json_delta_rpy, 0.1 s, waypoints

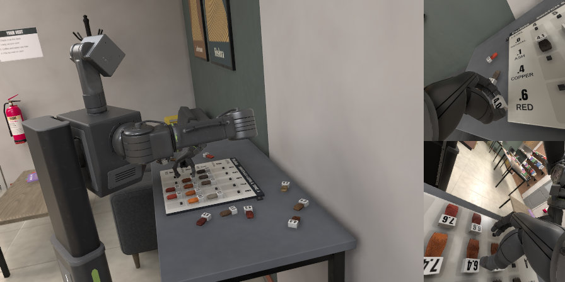R 369 33 50, 0 0 -100, -54 84 0, 52, tips 12 7 104, 20 71 105, 5 71 105, -8 34 56, -18 33 50. L 412 254 50, 0 0 -100, -100 -5 0, 23, tips 13 -20 104, 20 -55 105, 6 -55 105, -9 -36 47, -18 -35 43. Base. Camera -353 -1023 602, 61 73 -31, 74 -66 -11

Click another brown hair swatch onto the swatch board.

{"right": {"position": {"x": -2.6, "y": -41.5, "z": -0.1}, "rotation": {"roll": -0.1, "pitch": 0.1, "yaw": -7.7}, "thumb": {"thumb_x": -0.7, "thumb_y": 0.5, "thumb_z": -0.1}, "index": {"index_x": -0.1, "index_y": 0.4, "index_z": 0.0}, "middle": {"middle_x": 0.0, "middle_y": 0.4, "middle_z": 0.0}, "ring": {"ring_x": -0.1, "ring_y": 0.6, "ring_z": -0.8}, "little": {"little_x": 0.2, "little_y": 0.0, "little_z": 0.0}}, "left": {"position": {"x": 24.2, "y": -33.7, "z": -0.8}, "rotation": {"roll": -0.2, "pitch": 0.1, "yaw": 7.7}, "grip": 0.10, "thumb": {"thumb_x": 1.3, "thumb_y": -24.2, "thumb_z": -8.0}, "index": {"index_x": -1.5, "index_y": 9.8, "index_z": -2.9}, "middle": {"middle_x": -0.9, "middle_y": 12.9, "middle_z": -5.8}, "ring": {"ring_x": -0.2, "ring_y": -0.2, "ring_z": -0.3}, "little": {"little_x": 0.4, "little_y": 0.0, "little_z": 0.0}}, "base": {"forward": 0.0, "left": -0.7, "turn_left": 0.1}}
